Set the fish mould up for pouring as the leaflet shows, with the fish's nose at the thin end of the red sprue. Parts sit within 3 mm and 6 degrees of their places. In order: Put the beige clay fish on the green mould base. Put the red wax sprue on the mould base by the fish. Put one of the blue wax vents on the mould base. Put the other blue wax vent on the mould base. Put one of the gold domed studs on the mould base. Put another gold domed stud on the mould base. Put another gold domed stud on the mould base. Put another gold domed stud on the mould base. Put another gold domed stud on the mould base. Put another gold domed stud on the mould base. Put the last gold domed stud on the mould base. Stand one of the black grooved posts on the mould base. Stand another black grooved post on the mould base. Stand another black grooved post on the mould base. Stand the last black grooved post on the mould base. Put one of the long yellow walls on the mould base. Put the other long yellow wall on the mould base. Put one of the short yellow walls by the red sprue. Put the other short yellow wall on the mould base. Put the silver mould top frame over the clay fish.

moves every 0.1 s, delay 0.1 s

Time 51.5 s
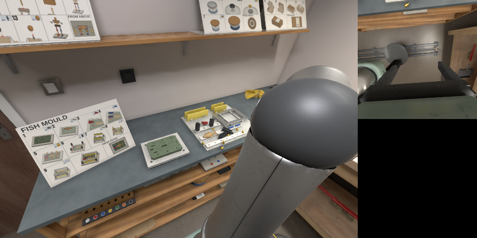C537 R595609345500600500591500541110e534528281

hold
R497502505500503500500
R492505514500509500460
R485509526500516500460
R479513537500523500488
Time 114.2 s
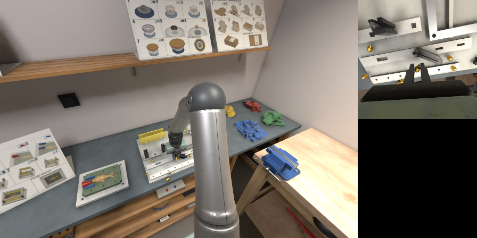C537 R491674384500600500596500529015e515548328

R450476520499512500500e478505502
R445481523500514500500e475511507
R443490524501514500500
R443500523500514500500
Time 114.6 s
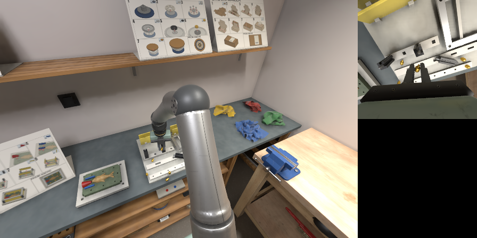C537 R468665394500600500600500509015e503552331

R446514521500513500500
R451527519500512500500
R460535516501509501500
R471536512501507501500
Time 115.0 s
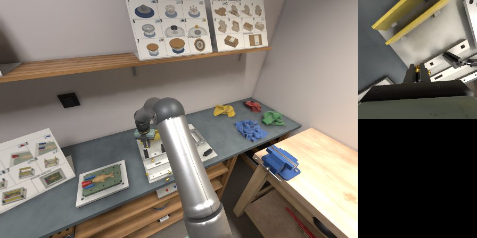C537 R446675402500600499600500491015e489568339

R482529508501505500500
R490521504
R497512502
R500506501500500501500
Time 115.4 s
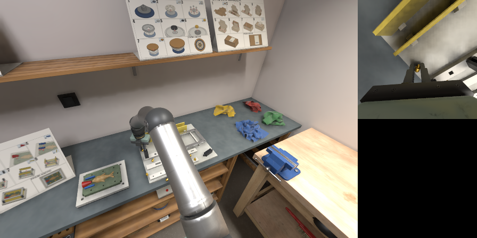C537 R441685404500600500599500486015e483576342

hold
hold
hold
R501501500500500500514
hold
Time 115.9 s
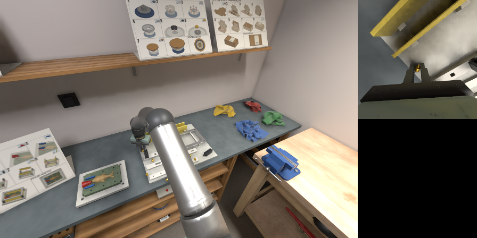C537 R441685404500600500599500486015e483576343

R500500500
hold
R500499500
R500497500
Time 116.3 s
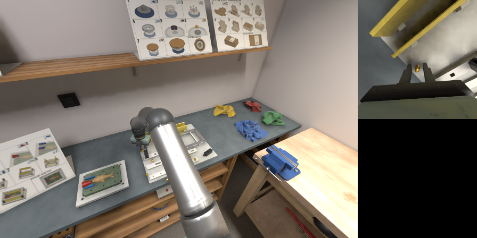C537 R441685405500600500599500486029e484576343

R500491500
R500484500
R500482500
R500484500
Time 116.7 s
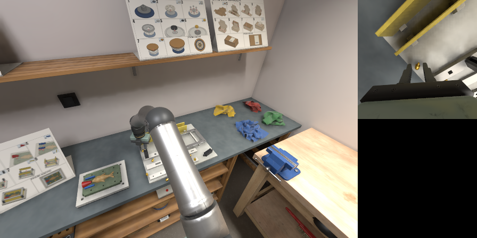C537 R441680405500600500599500486029e484573341

R500489500
R500495500
hold
hold
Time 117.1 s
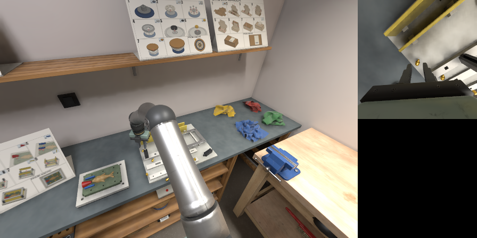C537 R441677404500600500599500486029e485572340

R500500497500491500500
R500500495500481500500
R500499494500477500500
R500499494500478500500
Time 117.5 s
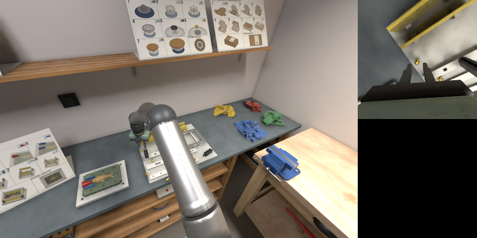C537 R441677403500600500600500505029e487571340

R500500496500487500500
R501500499500496500500
R500500500
hold
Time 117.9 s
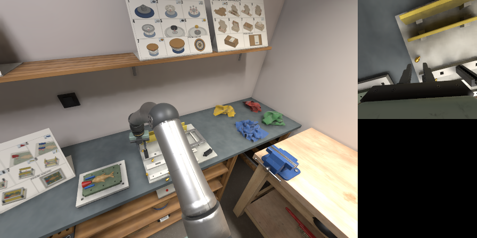C537 R441676402500600500598500522029e488570340

hold
hold
R499500500
hold
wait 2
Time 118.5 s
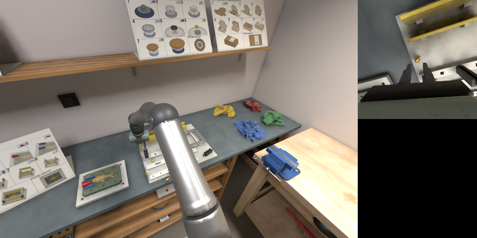C537 R441676402500600500598500521029e487570340

R499500501500493500500
R499500502500485500505
R499500504500477500500
R498500505501470500500
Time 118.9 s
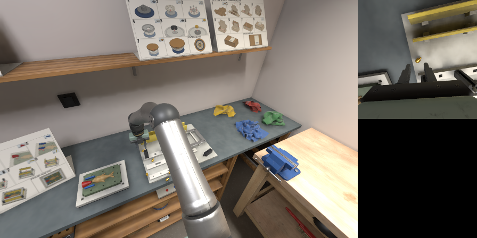C537 R440676403500600500591500542034e489571342

R498500505501466500500
R498500504500467500500
R498500504500474500500
R498500503500482500500
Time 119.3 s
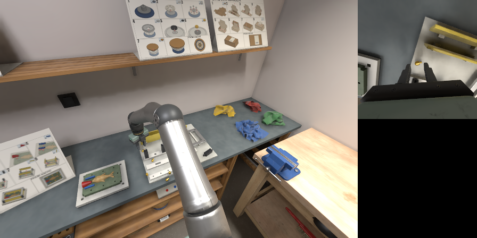C537 R439676405500600500562500579034e491574344

R499500501500491500500e504503504
hold
hold
R500500500
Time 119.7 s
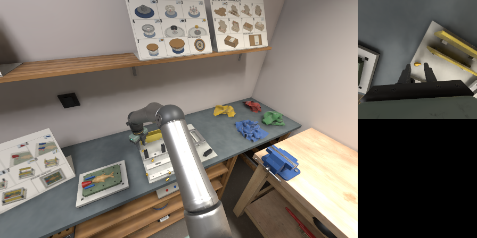C537 R439677405500600500555500583034e492575346

R500501500
R500507500
R500513500
R500517500
R500517500
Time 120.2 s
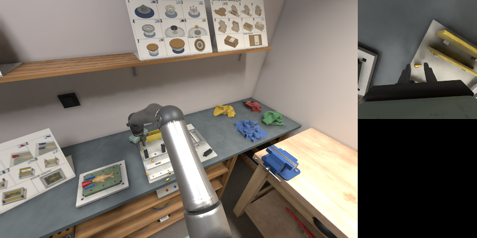C537 R439680405500600500555500583034e492576346

R500513500
R500508500
hold
hold
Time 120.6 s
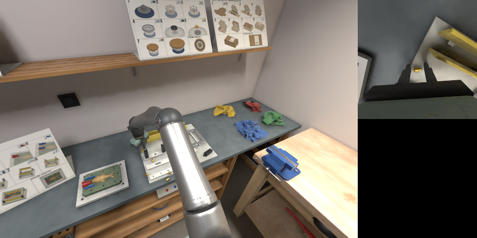C537 R439686405500600500555500583034e491579348

R500500500500500499497
hold
R500500500500500500497
hold
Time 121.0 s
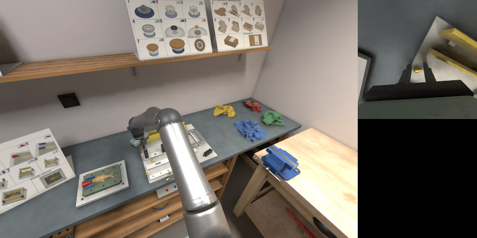C537 R439686405500600500555500583031e490579347

R500500500500500500497
hold
R500500500500500500497
hold
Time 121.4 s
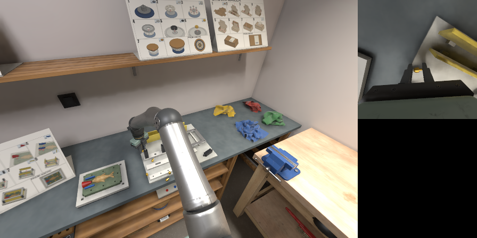C537 R439686405500600500555500583025e490579347

R500500500500500500497
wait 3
R500496500500502500497
R501492500500505500500
R501491500500512500500
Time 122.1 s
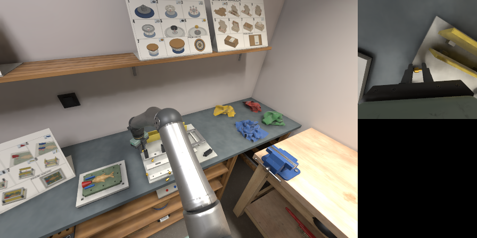C537 R439685405500600500556500583023e491579347

R501492500500520500500
R501496500500525500500
R500502500500526500500
R500507501500519500500
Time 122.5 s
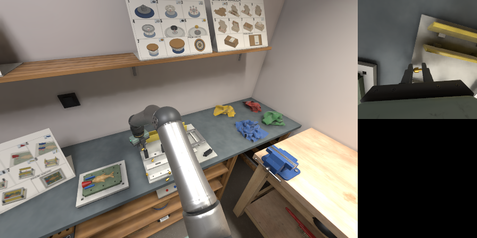C537 R440682405500600500577500564023e489576345

R501509500500511500500
R501507500
R500505500
hold
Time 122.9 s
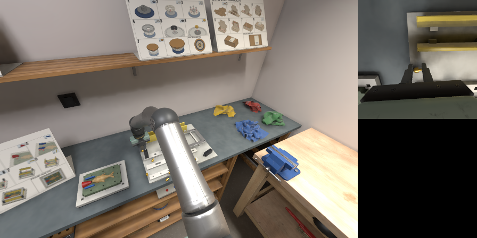C537 R440685405500600500588500547023e487578345

hold
R500500500500500500511
hold
hold
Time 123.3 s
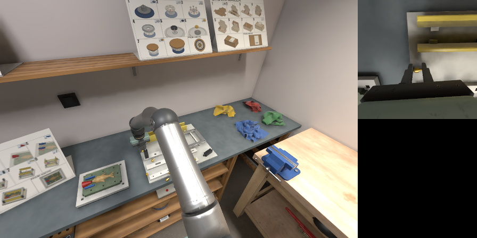C537 R440686405500600500588500548029e487578345

hold
hold
R500498500
R500494500
R500487500
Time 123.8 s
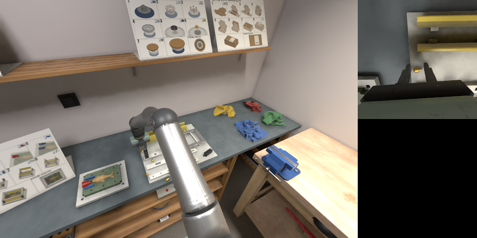C537 R440684405500600500588500548034e487577345

R500483500
R500483500
R500486500
R500492500
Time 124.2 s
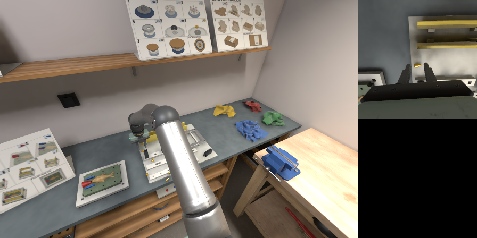C537 R440678405500600500588500548034e488574344

hold
hold
hold
R500500499501506500500
R499500499502513501497
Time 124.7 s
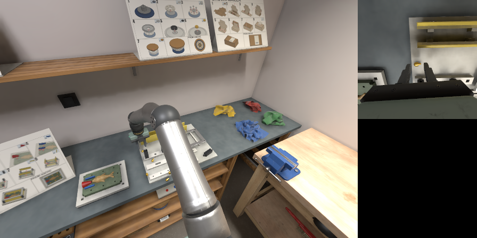C537 R440677405500600500588500548034e488574343

R499499499503521501500
R499499499504527501497
R498500499504532501500
R499499499505535500500
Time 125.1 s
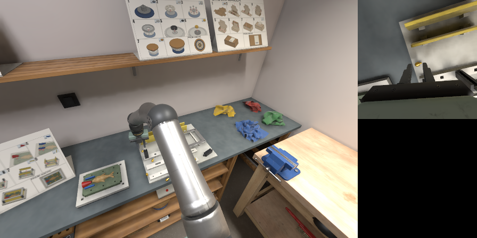C537 R439677404500600504598500519028e486571340

R500499498505535499500e485496488
R500499498505535499500
R501500498504536498500
R499500498504536498497
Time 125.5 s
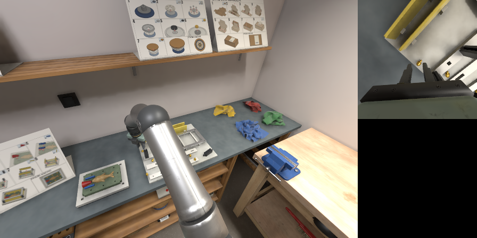C537 R439676404506599511591500459028e477569333

R500500498504533497500
R501500498503529497500
R500500497503523498500
R500500498502516498500
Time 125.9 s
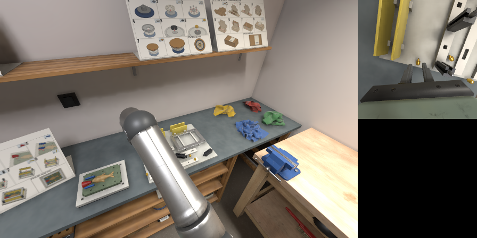C537 R439676403514598511565499424025e470571330

R500500499501508499500
hold
hold
hold
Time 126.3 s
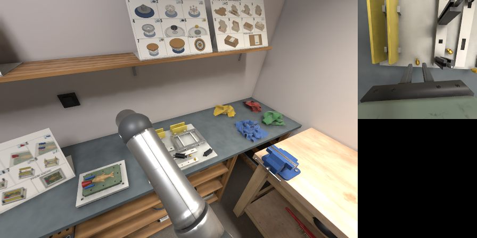C537 R439676402517598511553500415025e468572329

R500506500
R500512500
R500517500
R499518500
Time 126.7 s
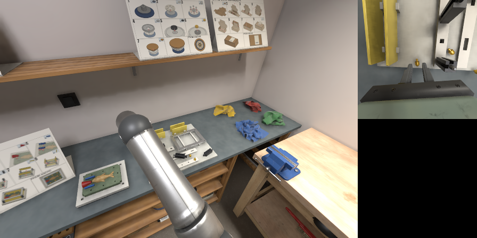C537 R439680402517598511553500415025e467574330

R500514500499499500500
R500508500
R500503500
hold
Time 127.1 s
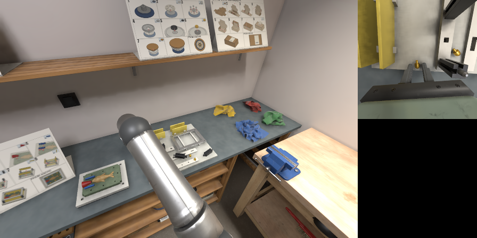C537 R439685402517598510554499416025e466577331

R500501500500500500475
hold
hold
hold
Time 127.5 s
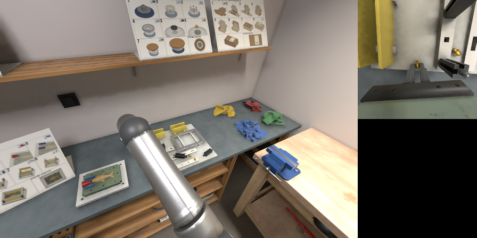C537 R439685402517598510554499416013e466577331

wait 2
R498494497499502503500
R496489491497503506500
R493486482493506512500
R488486472490509519500
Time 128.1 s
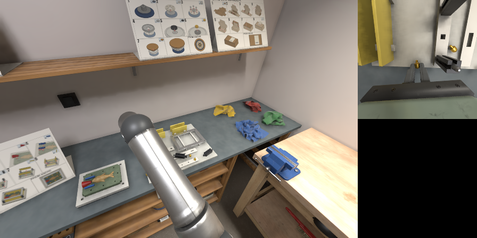C537 R438682400511599507551500414013e468574331

R484486464487511527500
R481487458486513532500
R480487457487514534500
R479487457488514535500
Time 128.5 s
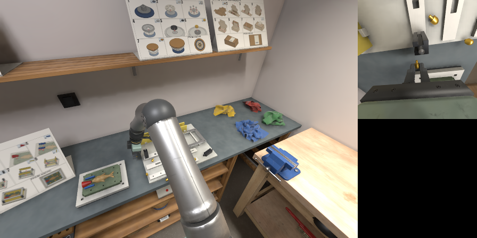C537 R430676383470595490534501406013e485562333

R480488461491513534500
R483489465493512532500e570515528
R488492472495510525500e563526528
R492496482497507517500e554533526
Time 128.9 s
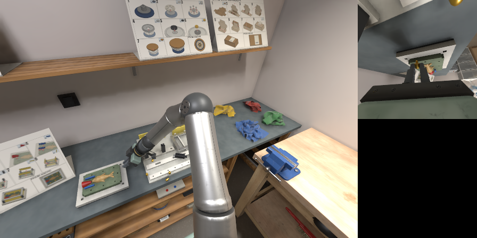C537 R422672365425566491513501401013e520565345

R494498488499505514500e548539523
R494498488499504512500e547547522
R495497487499504512500e536541516
R496497488499504512500e515522508
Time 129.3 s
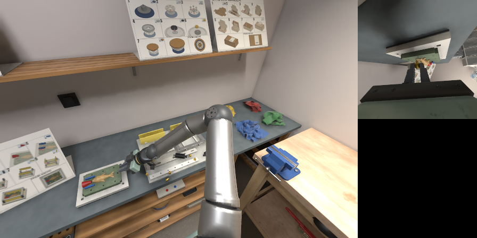C537 R419671360414550495506501400013e538582353

R494499485499504513500e495507504
R491500480500507519500e485513508
R490502477501510523500
R493504482501509519500
